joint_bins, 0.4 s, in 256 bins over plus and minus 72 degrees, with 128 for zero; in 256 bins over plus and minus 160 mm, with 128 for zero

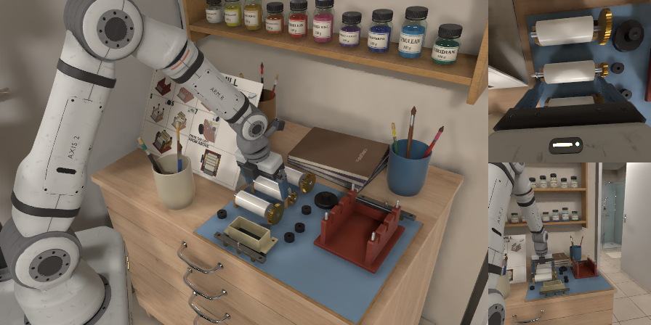R joints -21 26 116 9 24 158, 540 197 62, 20 14 -97, 58 -82 0, 101. Torso joints 356. Camera 295 -613 722, 19 80 -57, 96 -27 -7

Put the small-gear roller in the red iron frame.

128 129 128 127 128 129 142 128
